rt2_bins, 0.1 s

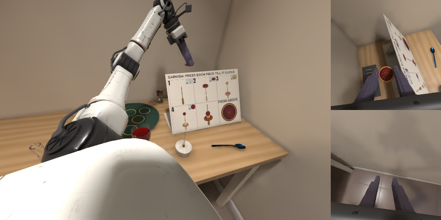R 479 -312 198, 40 -7 -91, -16 -99 0, 34. L 507 575 304, 52 -17 -84, -32 -95 -1, 41. Base. Head 63 34. Camera 110 79 422, 38 74 -56, 89 -45 0

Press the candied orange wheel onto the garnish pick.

0 128 128 128 128 128 128 188 127 109 130 127 129 131 192 128 128 128 128 128
